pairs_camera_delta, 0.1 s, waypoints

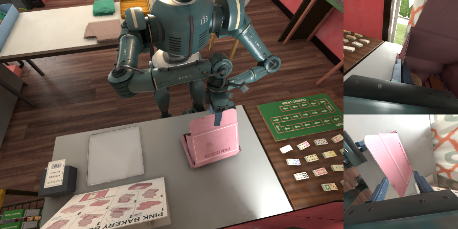R 166 7 620, 10 74 66, 7 66 -75, 65. L 289 59 787, 29 90 -32, -96 26 -14, 2. Base. Camera 831, -1 -49 -87

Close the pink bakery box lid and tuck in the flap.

R: position x=+10 y=+11 z=+12 rotation rx=-2.0 ry=-7.7 rz=-7.7 | L: position x=+0 y=-1 z=+0 rotation rx=-0.2 ry=-0.4 rz=+0.0 grip=-2 | base forward=+0 left=+0 turn_left=+0.0
